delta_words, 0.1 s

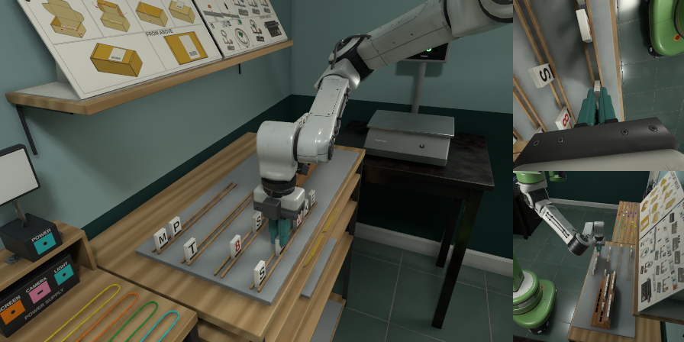R 31 465 584, 0 100 0, 89 0 -46, 9. Base. Camera 520, -2 46 89, 100 4 0

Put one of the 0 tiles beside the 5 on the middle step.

R right 1 up 20 away 2 tipaway 0 close 9
